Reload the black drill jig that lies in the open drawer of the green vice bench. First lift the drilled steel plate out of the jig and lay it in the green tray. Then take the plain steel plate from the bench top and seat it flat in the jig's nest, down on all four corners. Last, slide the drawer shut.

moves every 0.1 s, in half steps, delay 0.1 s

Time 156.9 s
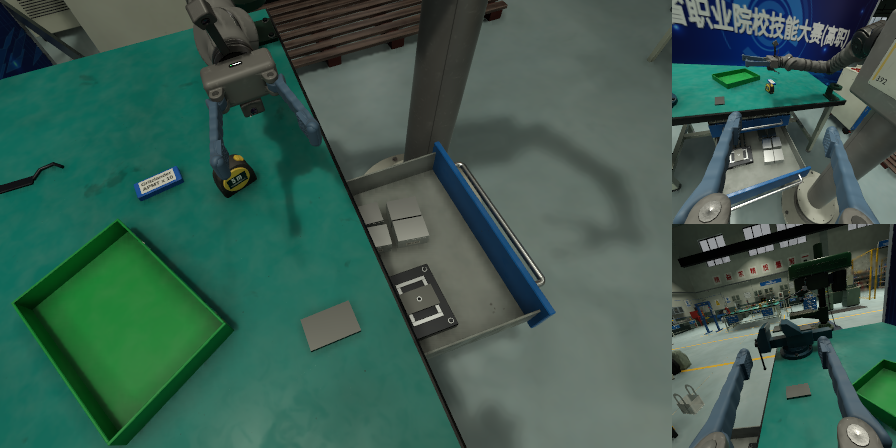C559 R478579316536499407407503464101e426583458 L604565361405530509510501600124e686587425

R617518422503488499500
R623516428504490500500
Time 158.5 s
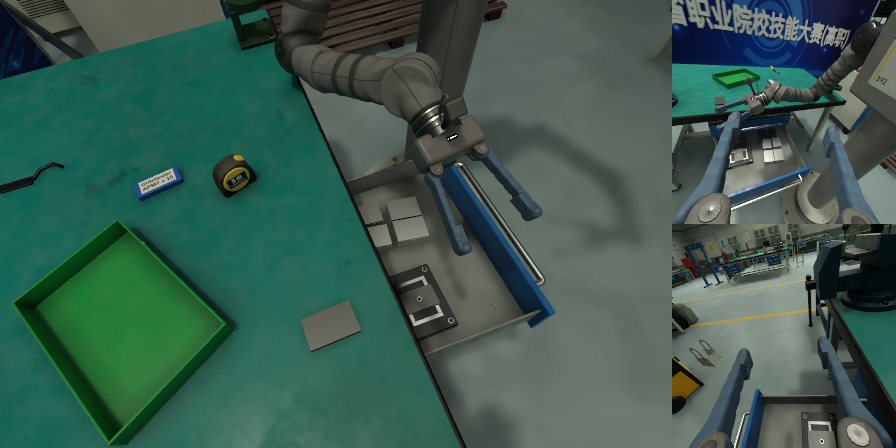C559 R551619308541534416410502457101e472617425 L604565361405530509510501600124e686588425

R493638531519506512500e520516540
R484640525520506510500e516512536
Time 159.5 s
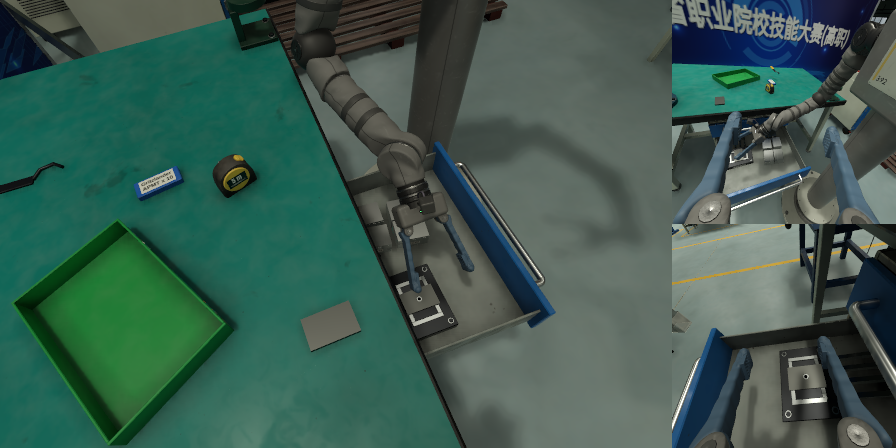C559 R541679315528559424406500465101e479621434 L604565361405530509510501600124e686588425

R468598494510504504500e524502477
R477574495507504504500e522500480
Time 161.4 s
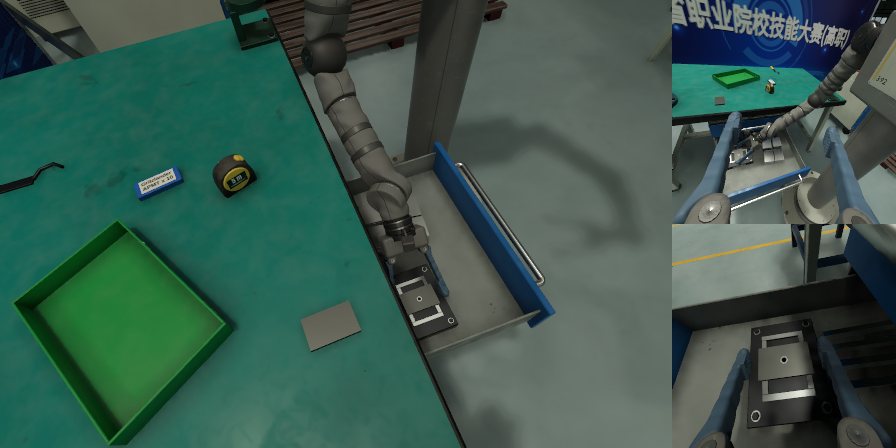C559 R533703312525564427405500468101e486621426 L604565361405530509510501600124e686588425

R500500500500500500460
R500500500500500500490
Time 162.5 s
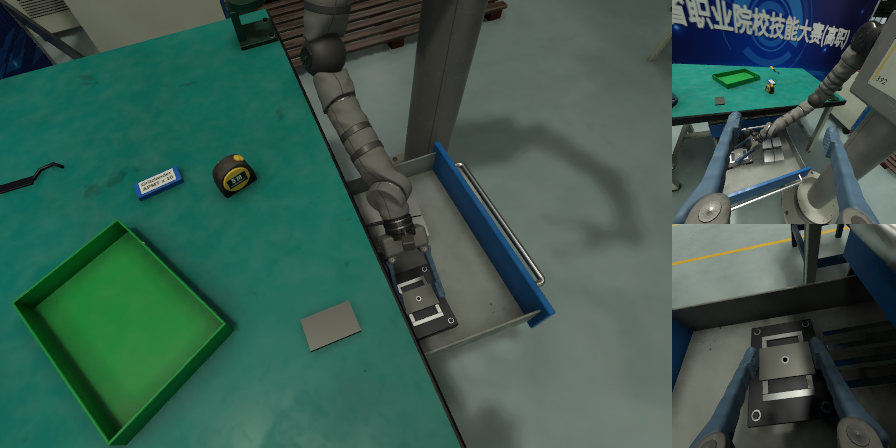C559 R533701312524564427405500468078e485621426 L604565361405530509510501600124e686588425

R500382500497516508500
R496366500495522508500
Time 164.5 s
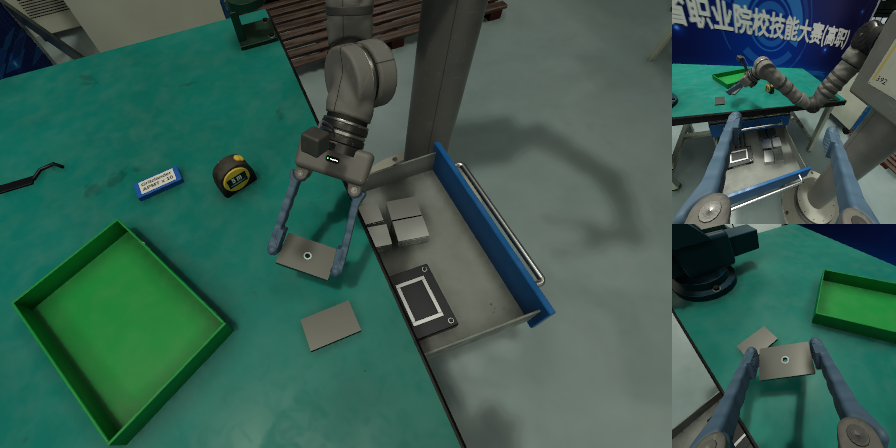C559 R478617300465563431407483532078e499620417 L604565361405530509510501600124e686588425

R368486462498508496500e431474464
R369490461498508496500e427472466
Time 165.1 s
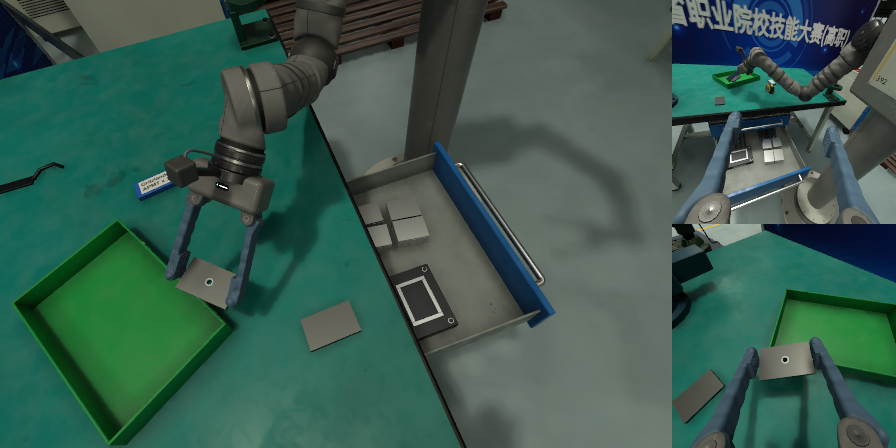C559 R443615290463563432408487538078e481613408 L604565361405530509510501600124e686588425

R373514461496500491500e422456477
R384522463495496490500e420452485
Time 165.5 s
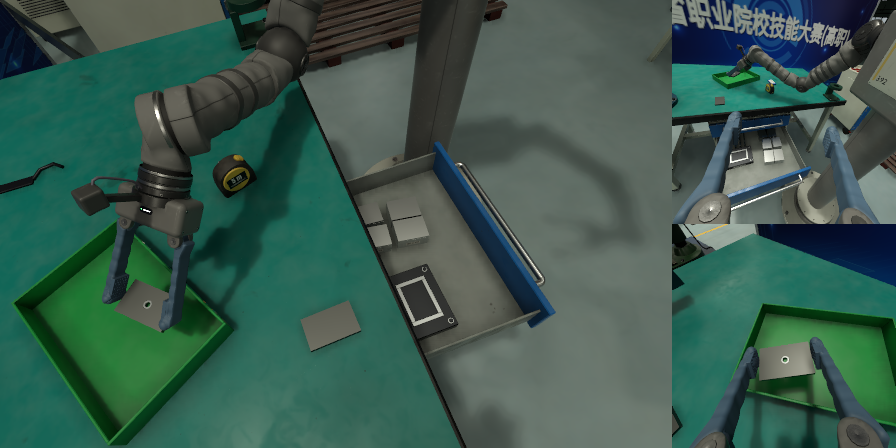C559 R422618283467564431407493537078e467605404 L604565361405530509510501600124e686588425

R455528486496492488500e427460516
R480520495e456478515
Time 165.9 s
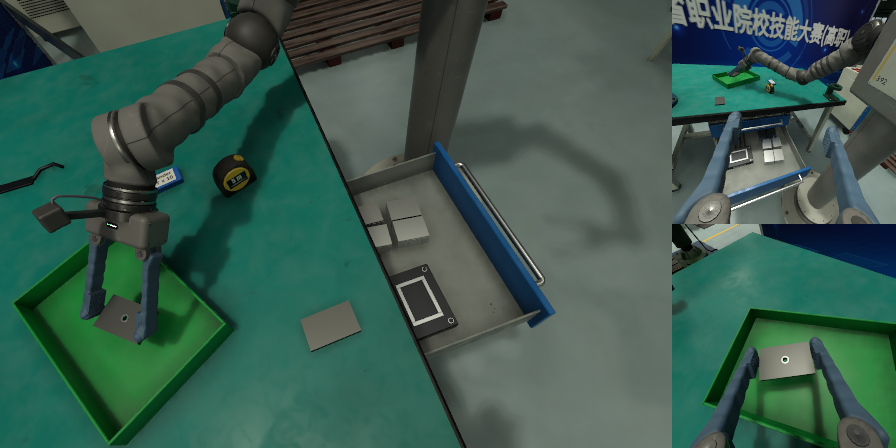C559 R413622281474564428406500534078e454598406 L604565361405530509510501600124e686588425

hold
hold
hold
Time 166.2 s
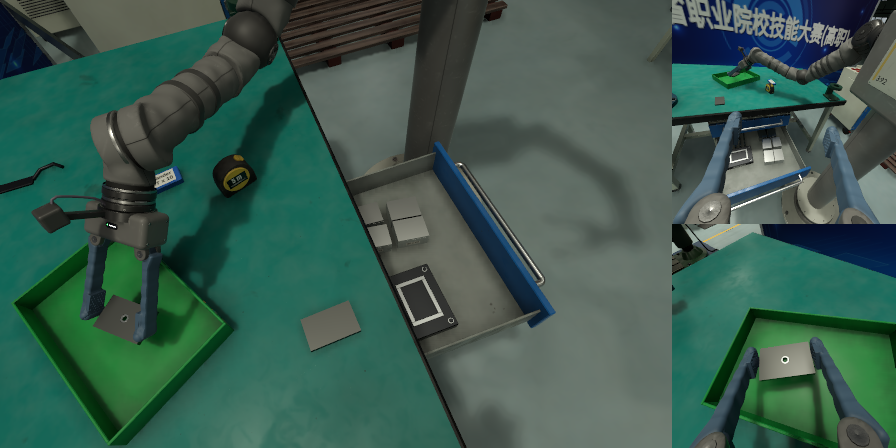C559 R413623281474564428406500534078e454598406 L604565361405530509510501600124e686588425

hold
R502500501
R502502501
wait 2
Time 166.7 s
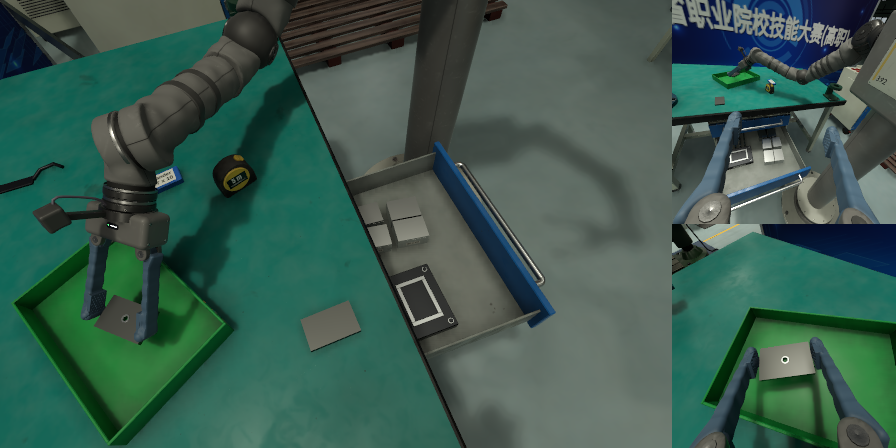C559 R414623281474564428406500534078e454598406 L604565361405530509510501600124e686588425

hold
hold
R500514500
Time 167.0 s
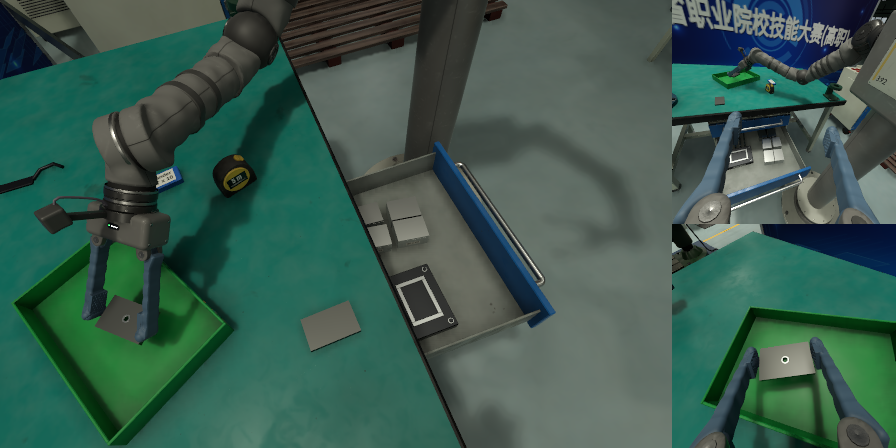C559 R414623281474564428406500534078e454598406 L604565361405530509510501600124e686588425

R500530500e492498509
R502546501e484496514
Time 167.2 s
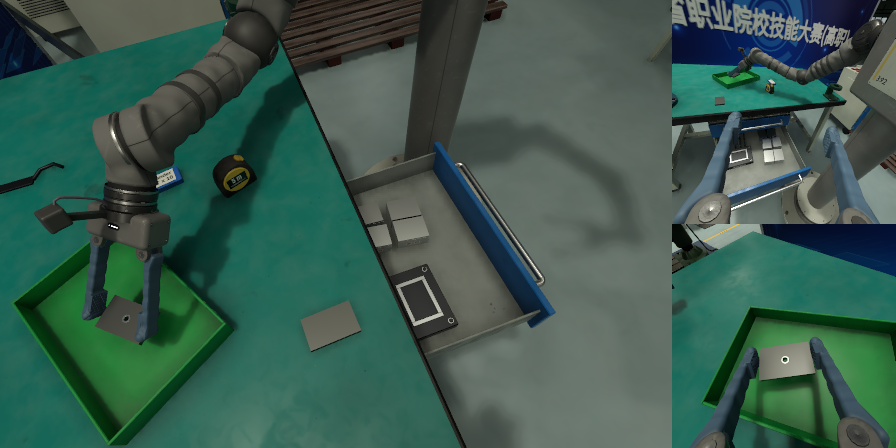C559 R414623281474564428406500534078e454598406 L604565361405530509510501600124e686588425

R499550502
R499544502500498500500
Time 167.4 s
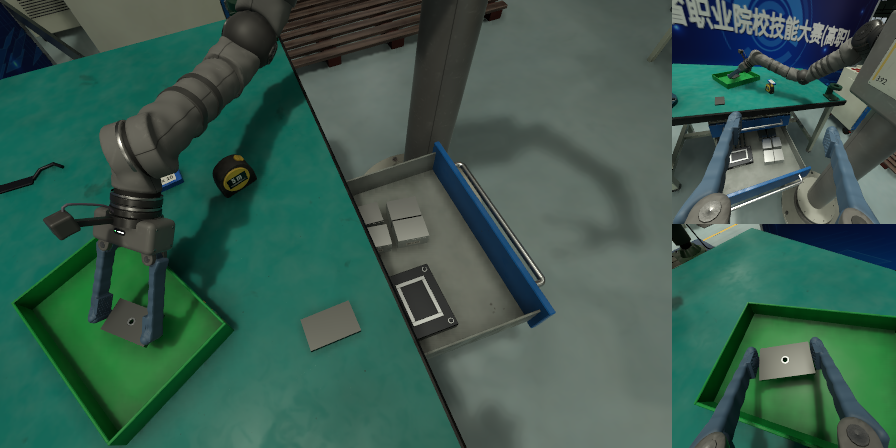C559 R414627281474564428406500534078e453598407 L604565361405530509510501600124e686588425

R500534500500498500515
R500518500
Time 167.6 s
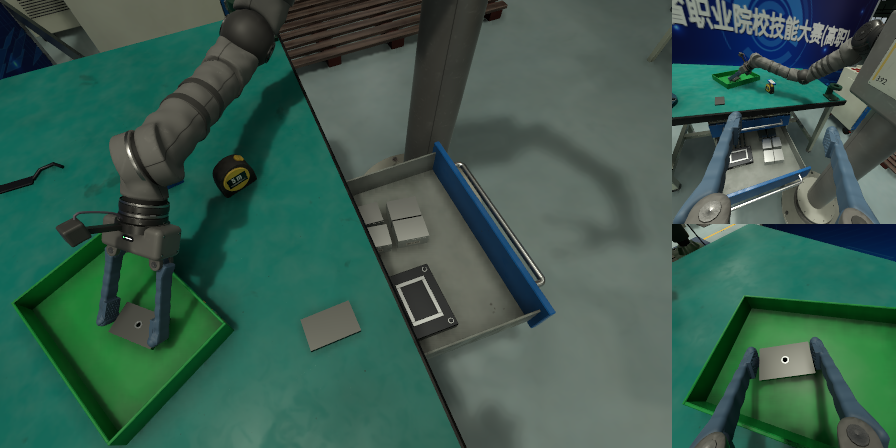C559 R414632281474564428406500533078e452598408 L604565361405530509510501600124e686588425

hold
hold
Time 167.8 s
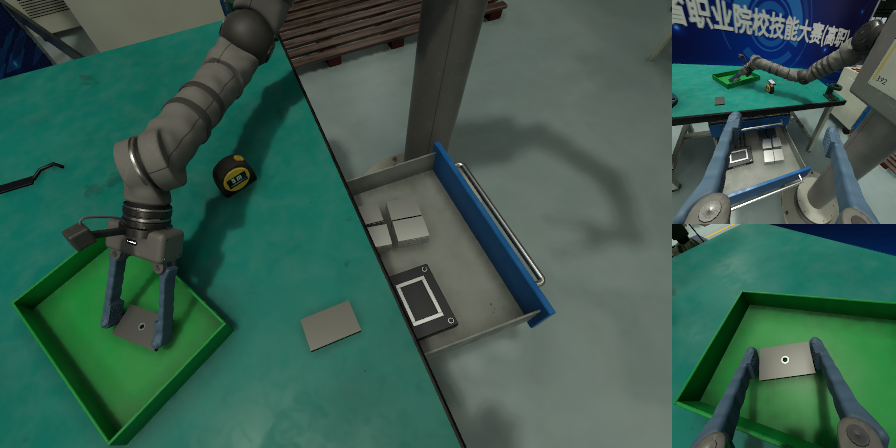C559 R414634281475564428406500533078e452598408 L604565361405530509510501600124e686588425

hold
hold
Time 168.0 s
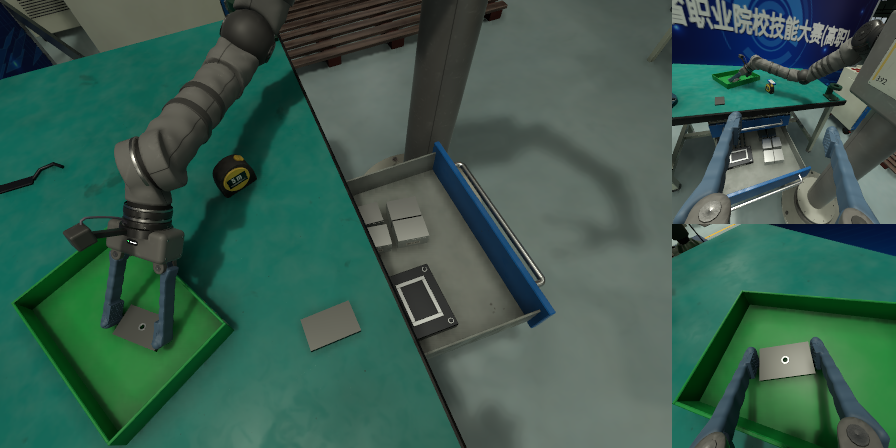C559 R414634281475564428406500533087e452598408 L604565361405530509510501600124e686588425

hold
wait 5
R499478502498502499500
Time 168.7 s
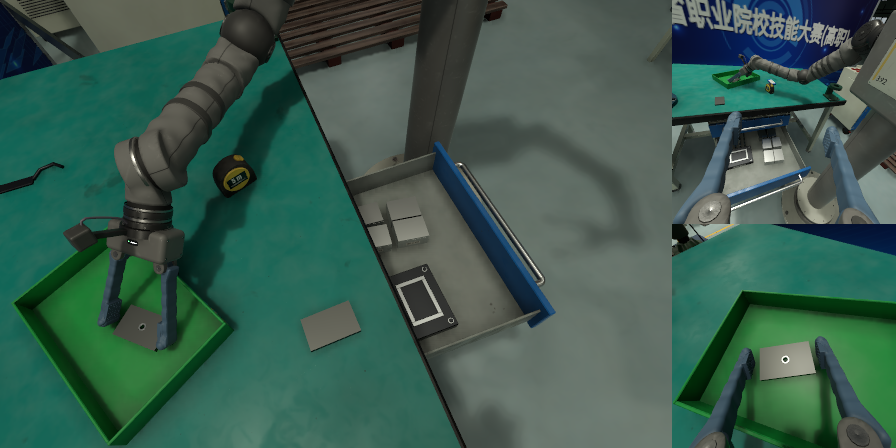C559 R414634281475564428406500533094e452598408 L604565361405530509510501600124e686588425

R503454499498506499500
R525432494498518499500
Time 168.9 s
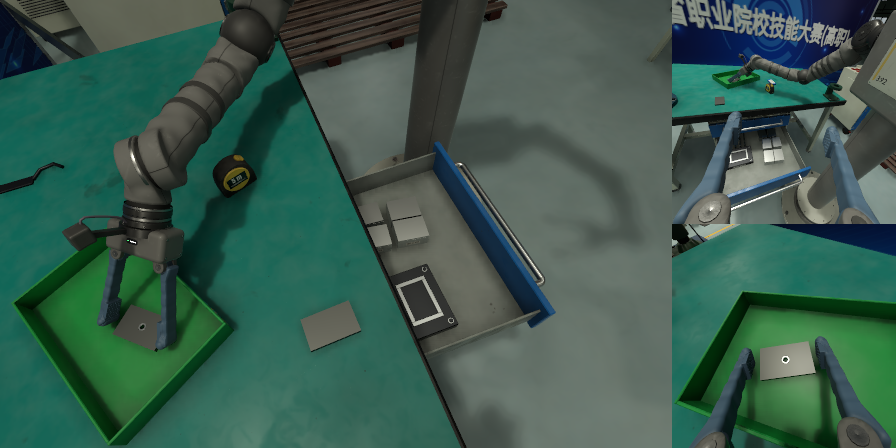C559 R414632281474564428406500533094e452598408 L604565361405530509510501600124e686588425

R552428488500532500494e563518459
R585434485500542500500
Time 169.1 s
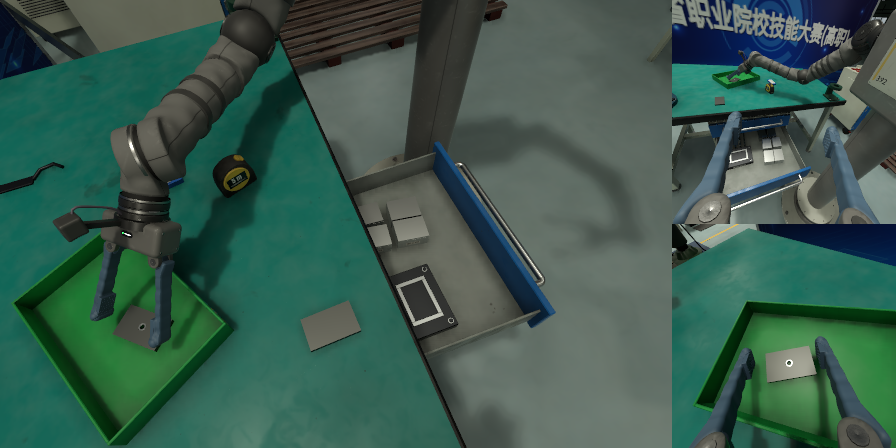C559 R416626280471564429408501538094e452598408 L604565361405530509510501600124e686588425

R606442486500544500489
R619458487501544498500
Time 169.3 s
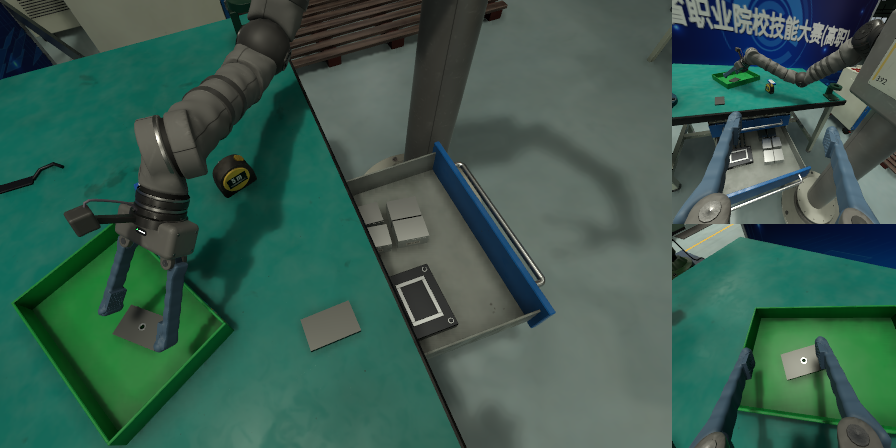C559 R423621279462564433413501550094e460600403 L604565361405530509510500600124e686588425

R627470489503542499485
R632482493504540498500
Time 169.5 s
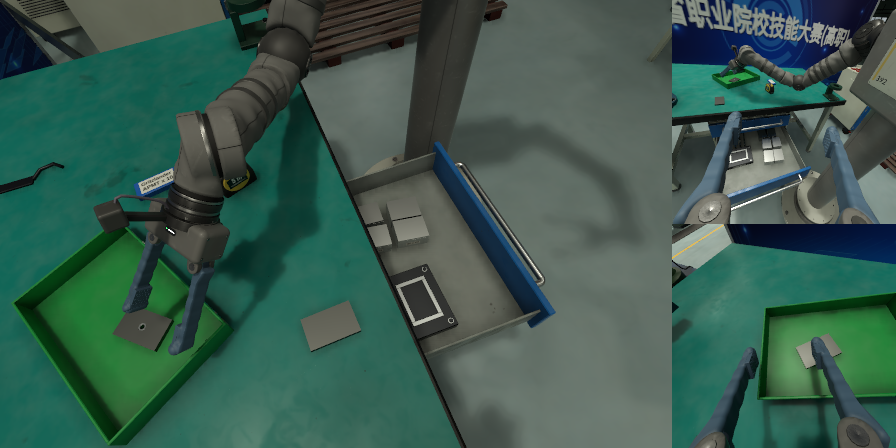C559 R434617278455565439420501560079e470602398 L604565361405530509510501600124e686588425

R635492499504540498496
R634504504504538498500e636488455
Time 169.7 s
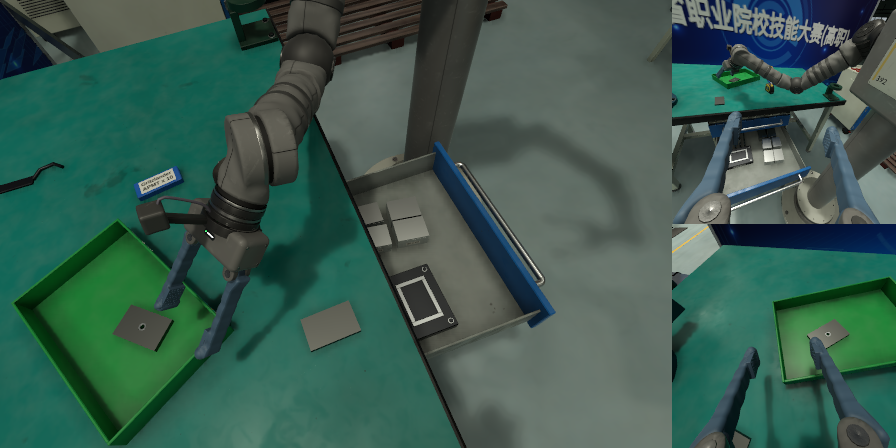C559 R445616277448566445428501569074e481602392 L604565361405530509510500600124e686587425

R632514507504538498500
R630526510504536498500
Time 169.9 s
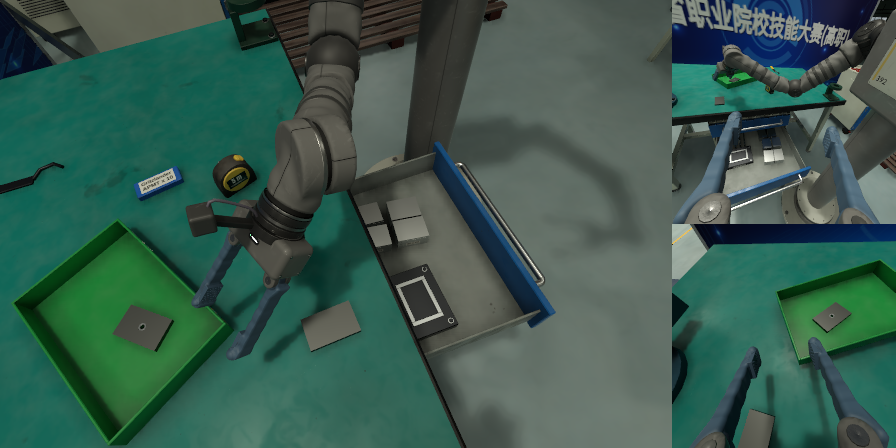C559 R456616277443567452436501577074e492602388 L604565361405530509510500600124e686587425

R626534513505536496500
R614544514503534495500
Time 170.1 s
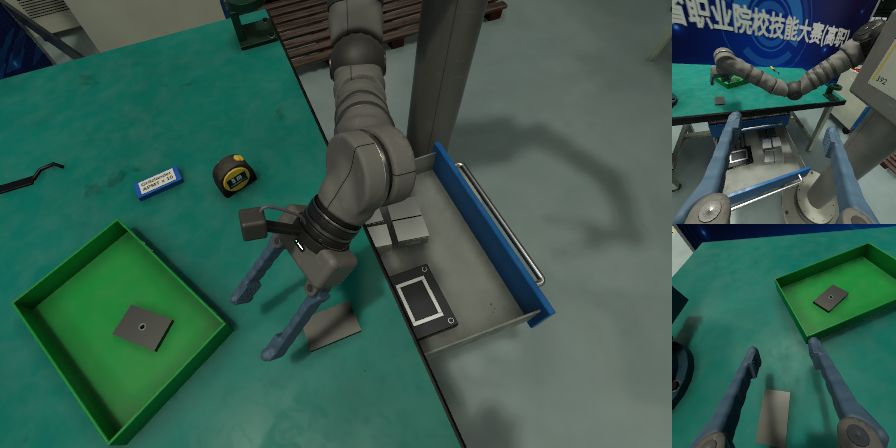C559 R468619278439568459445501584074e503600385 L604565361405530509510500600124e686587425

R596550515503530495500
R567552513503524495500
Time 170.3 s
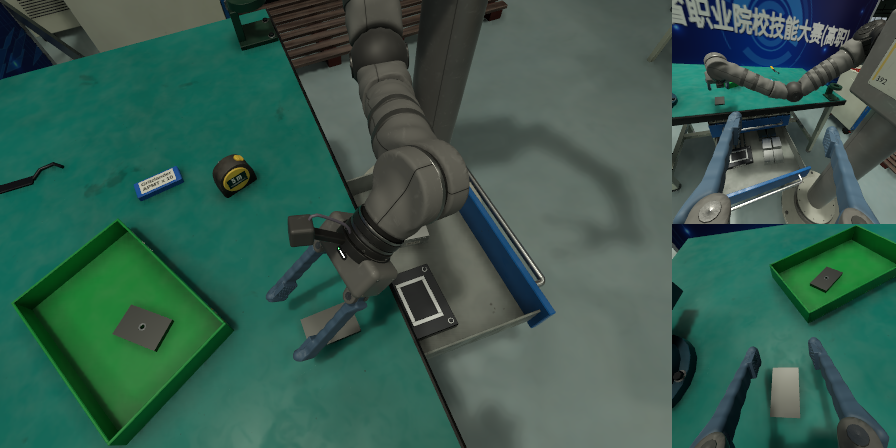C559 R478623279436569466454501589074e512597383 L604565361405530509510500600124e686587425

R540544508503518495500
R518528504502512497500
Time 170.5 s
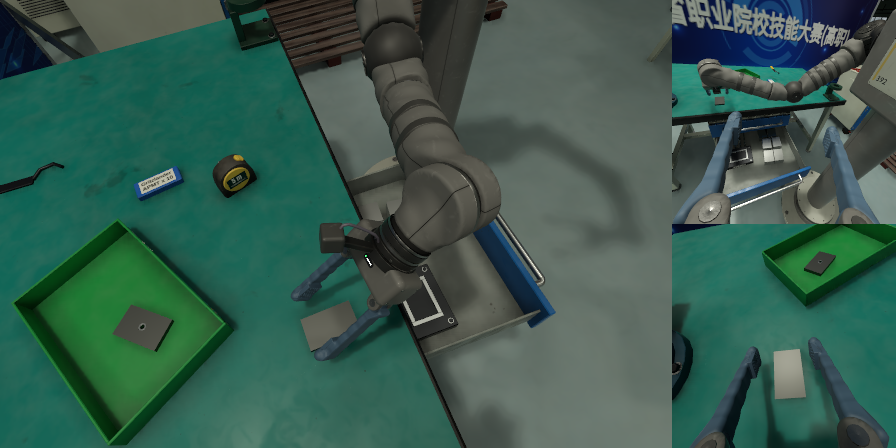C559 R483627280435570471461501592074e517594382 L604565361405530509510501600124e686587425

R508514503
R502504501501502498500
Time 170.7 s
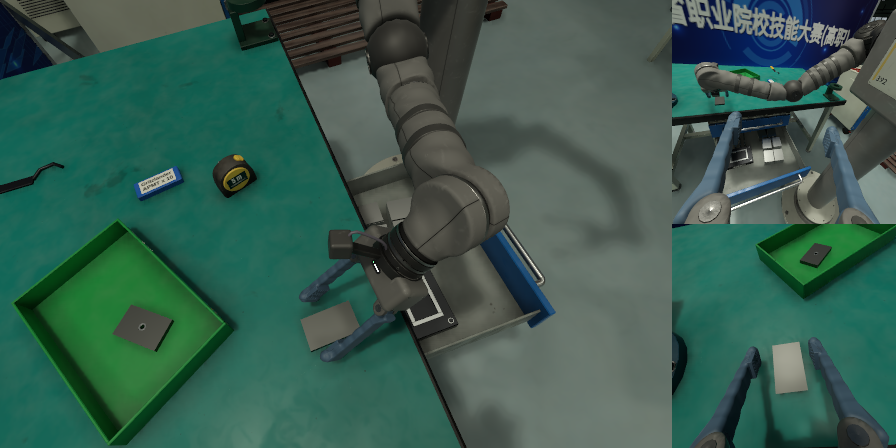C559 R485630281434571474464500593074e519592380 L604565361405530509510501600124e686588425

hold
hold
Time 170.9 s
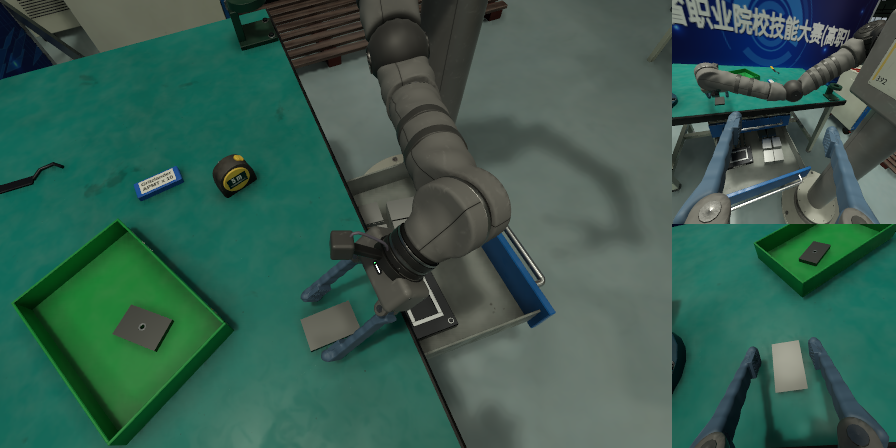C559 R485630281434571475464500593074e519592380 L604565361405530509510501600124e686588425

hold
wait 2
R497500501
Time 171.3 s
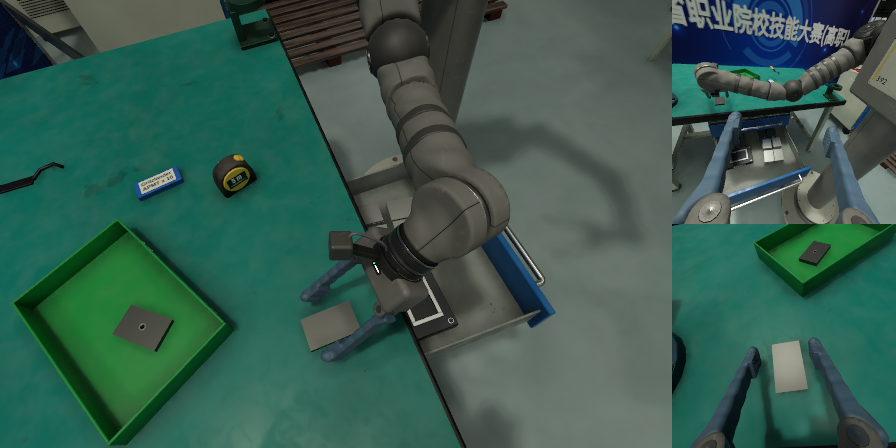C559 R485630281435571475464500593074e519592380 L604565361405530509510501600124e686588425

hold
hold
hold
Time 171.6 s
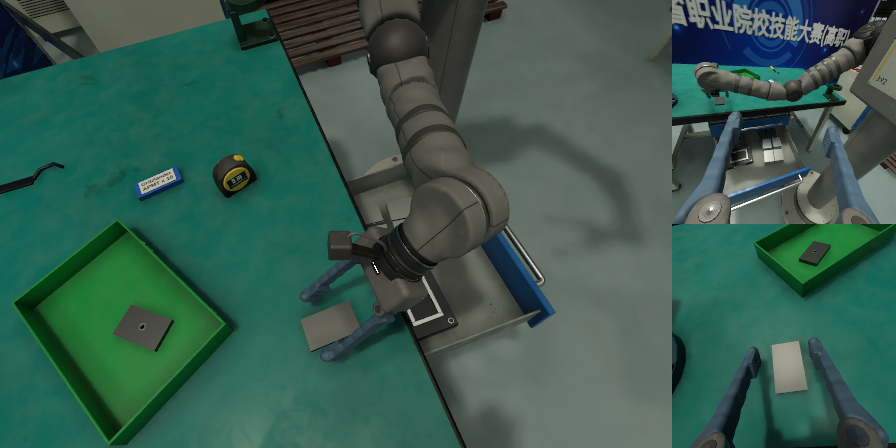C559 R485630281435571475464500593074e519592380 L604565361405530509510501600124e686588425

hold
R502504501
R505506503
R506508506
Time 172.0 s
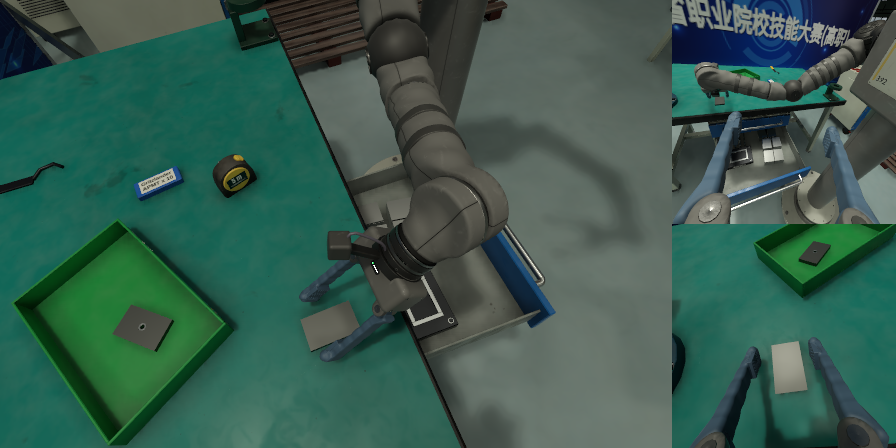C559 R484630281435571475464500593074e519592380 L604565361405530509510501600124e686588425

R506510506
R504510505
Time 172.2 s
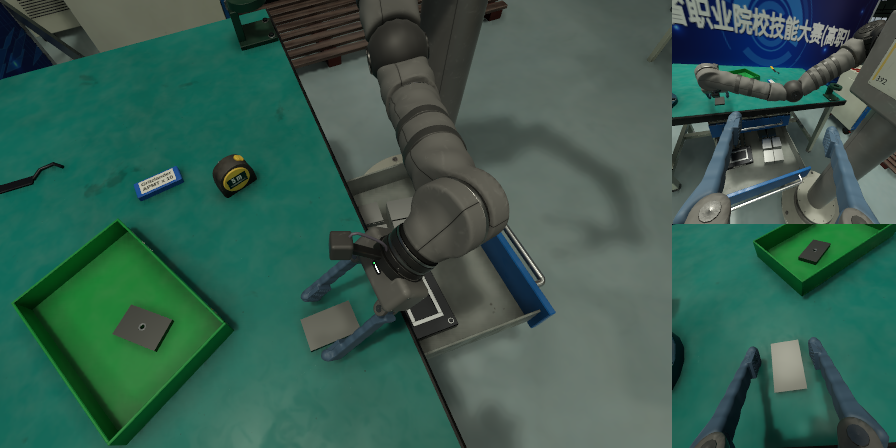C559 R485631281435571475464500593074e519593380 L604565361405530509510501600124e686588425

R503512502
R502512501
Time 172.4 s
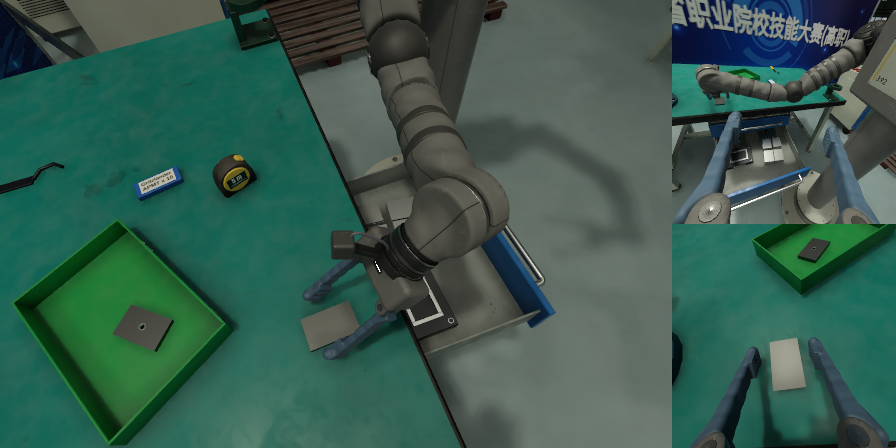C559 R485631282435571475464500593074e519593381 L604565361405530509510501600124e686588425

R500514500
R500514500500498500500
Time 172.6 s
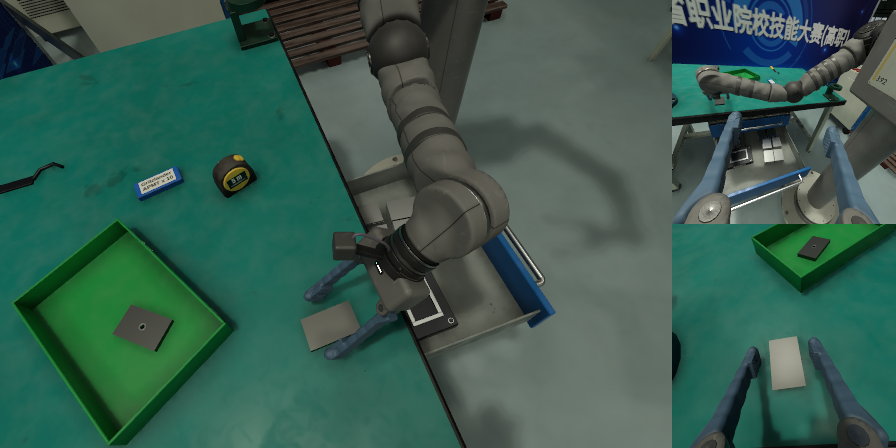C559 R486632282435571475464500593074e519593381 L604565361405530509510501600124e686588425

R500514500
R500514500
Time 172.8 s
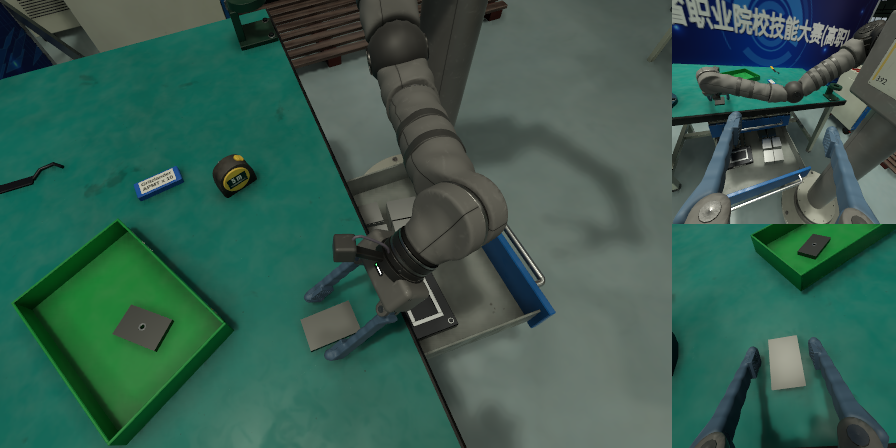C559 R486634282435571475464500593074e519593381 L604565361405530509510501600124e686588425

R500512500
R500512500
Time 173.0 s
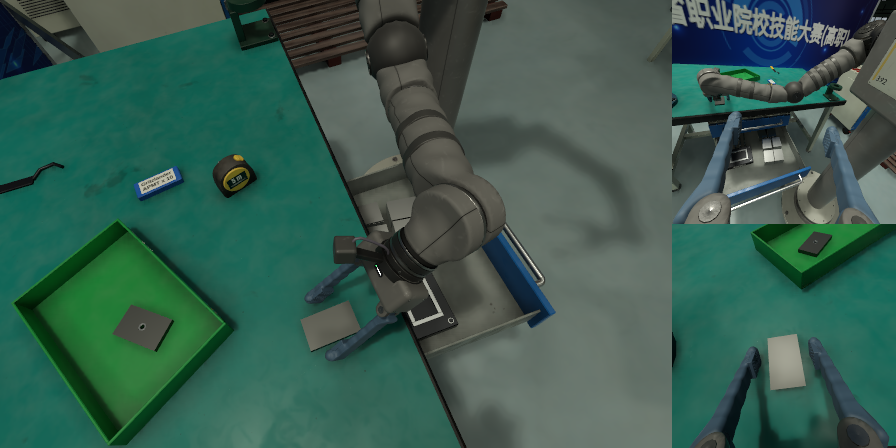C559 R486635282435571474463500593074e519594382 L604565361405530509510501600124e686588425

R500500500
hold
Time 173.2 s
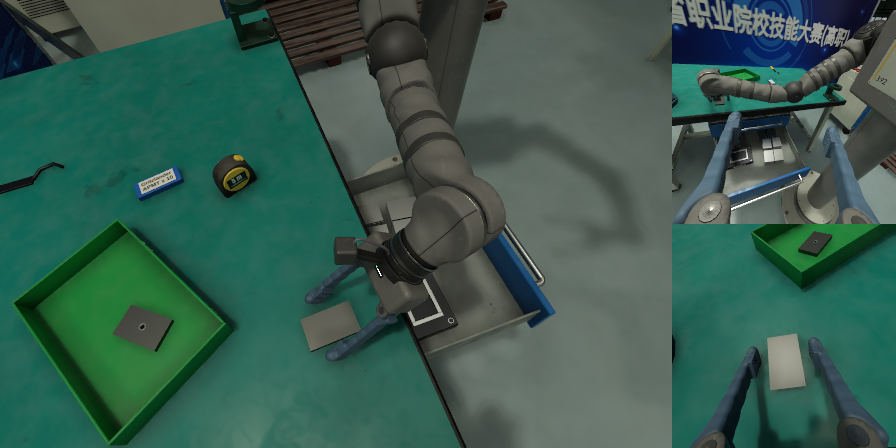C559 R486635282435571474463500593074e519594381 L604565362405530509510501600124e686588425

hold
hold
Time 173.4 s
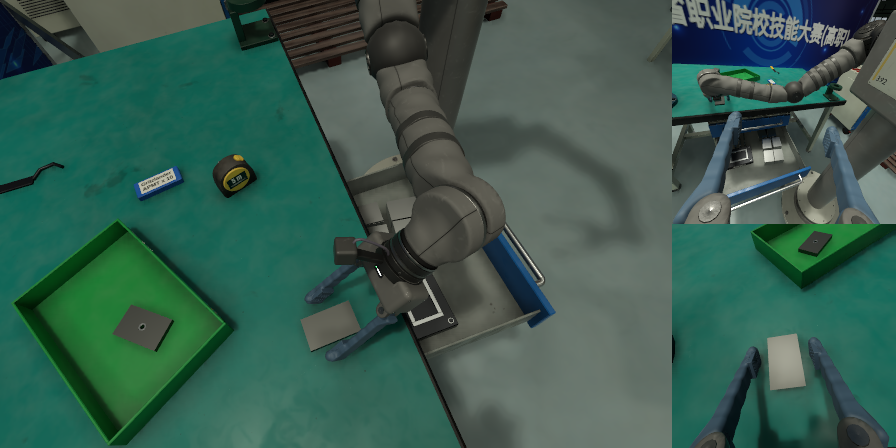C559 R486635282435571474463500593074e519594381 L604565361405530509510501600124e686588425

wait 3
R500498500500500500460
R500498500500500500460
R500498500500500500460
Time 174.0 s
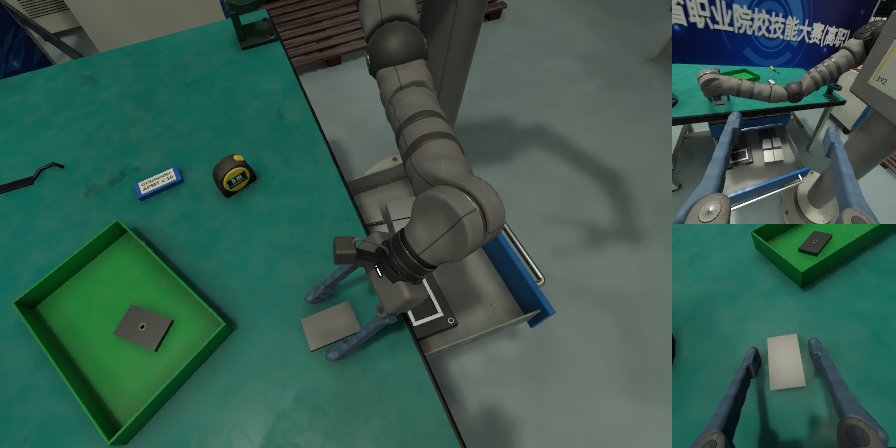C559 R486635282435571474463500593074e519594382 L604565361405530509510501600124e686588425

hold
R500500500500500500460
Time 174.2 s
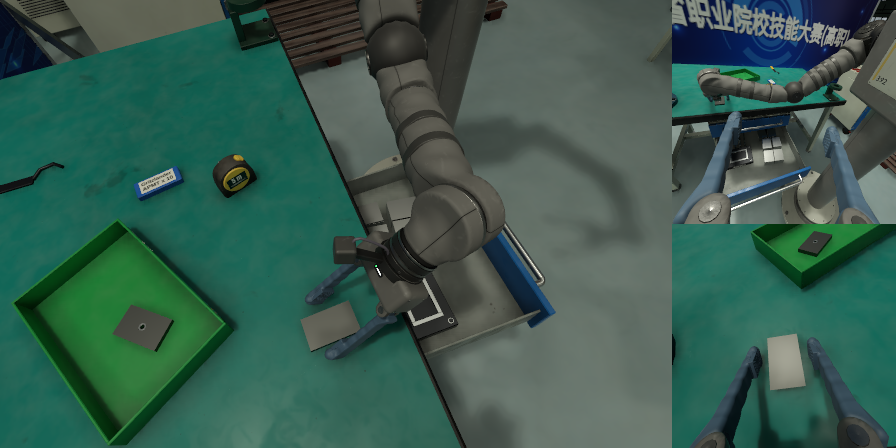C559 R486635282435571474463500593061e519594382 L604565361405530509510501600124e686588425

R500500500500500500490
R500500500500500500490
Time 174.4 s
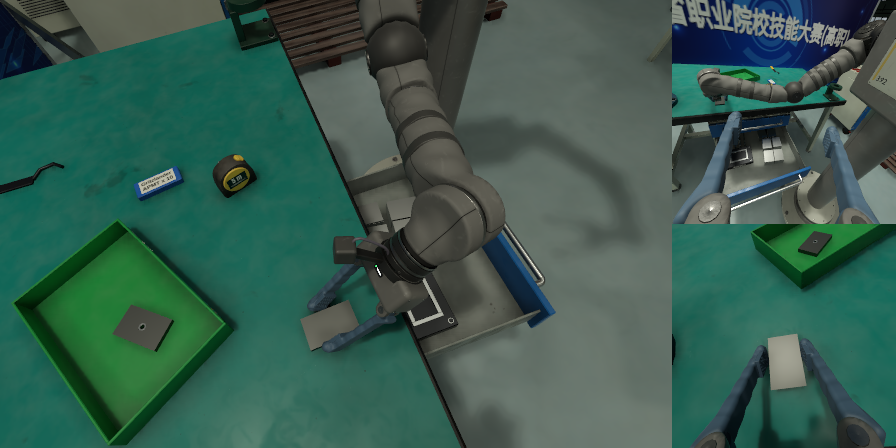C559 R486635282435571474463500593048e519594382 L604565361405530509510501600124e686588425

R500500500500500500490
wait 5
R500478500500498500500
R500458500500494500500
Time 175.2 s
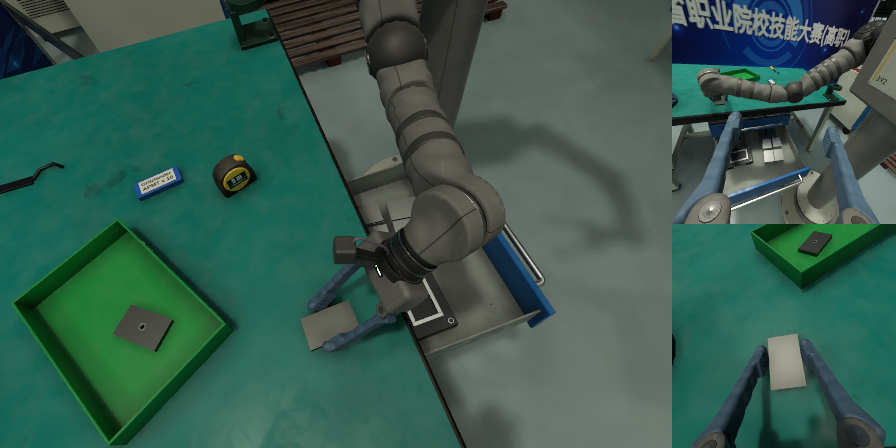C559 R486635282435571474463500593048e519594382 L604565361405530509510501600124e686588425

R504448500499482497500
R512456503499468497500
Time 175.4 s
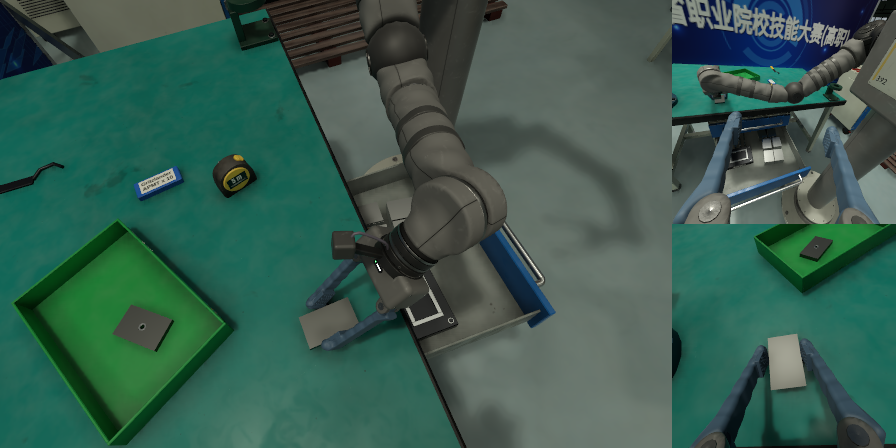C559 R486631282436572473461500592048e519594382 L604565361405530509510501600124e686588425

R519468507499458497500
R527474510499454497500
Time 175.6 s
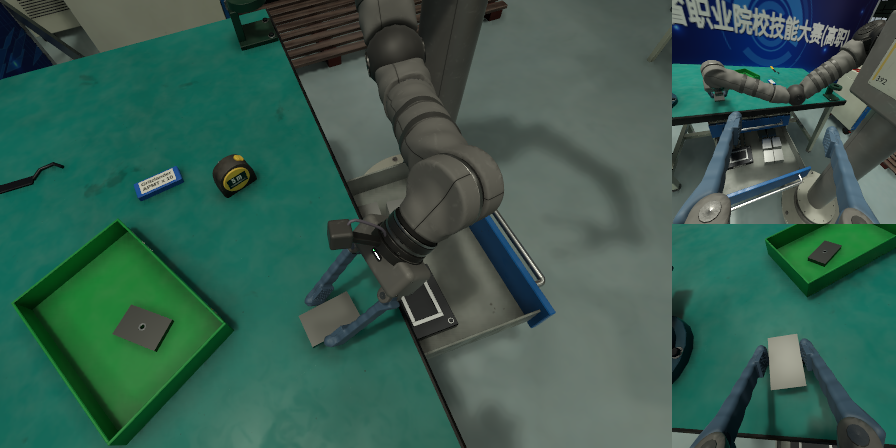C559 R487627282440572466452501588048e519597384 L604565361405530509510501600124e686588425

R535480515501454498500
R541484518501452498500
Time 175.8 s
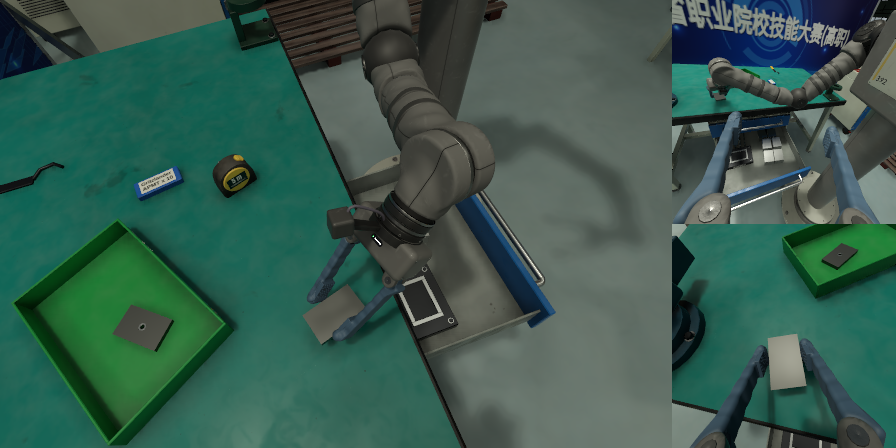C559 R489625283446573458440502580048e517602389 L604565361405530509510501600124e686588425

R546488524501452498500
R547488527501454498500
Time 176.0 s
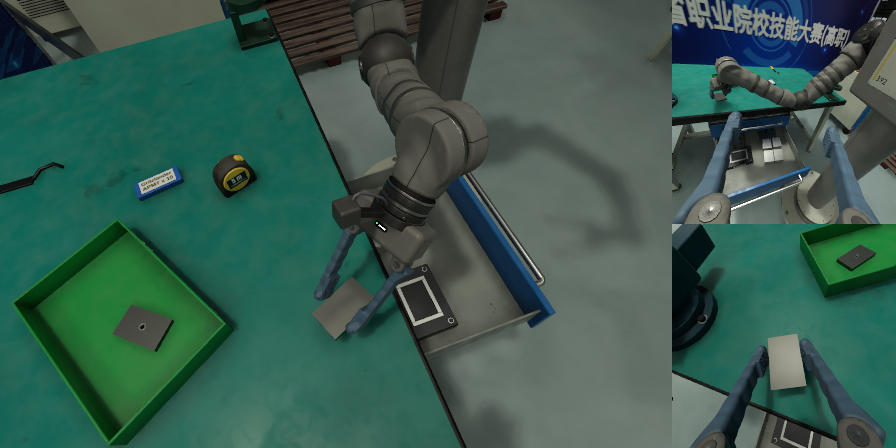C559 R493624285453573451429501570048e516606393 L604565361405530509510501600124e686588425

R552492530501454498500
R555494532501454498500
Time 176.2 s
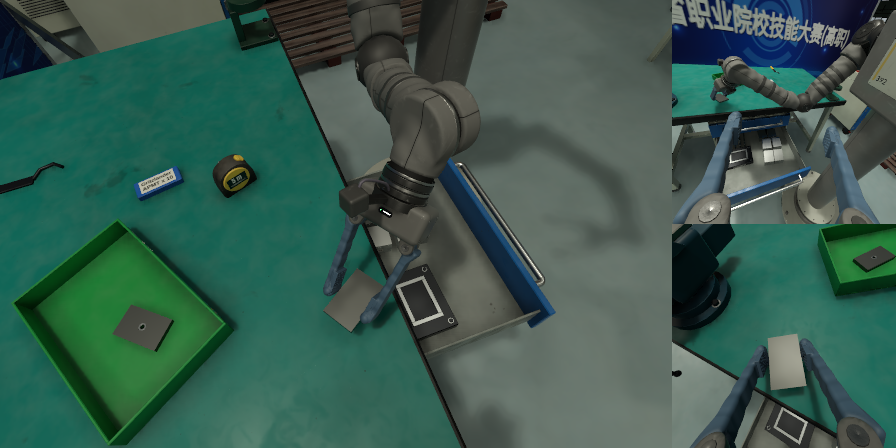C559 R497623287461573445420502560048e514609398 L604565361405530509510501600124e686588425

R557500533501452498500
R559504537501452498500
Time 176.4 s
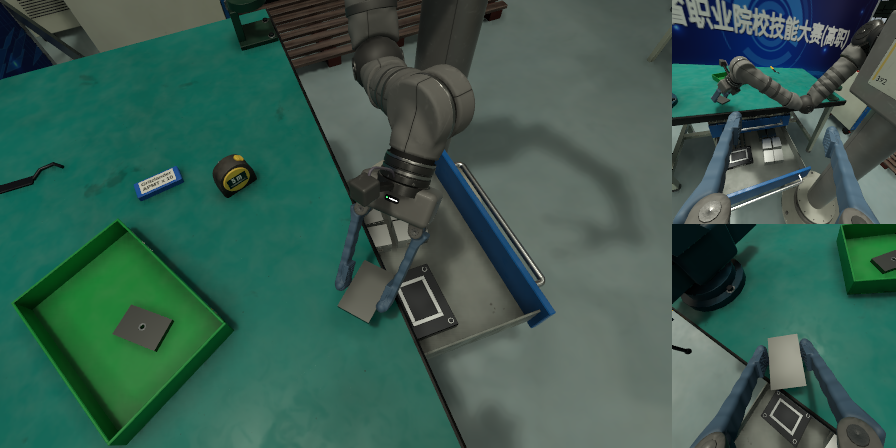C559 R502623290469574440412502548048e513612402 L604565361405530509510500600124e686588425

R563510539500452500500
R563518542500454500500
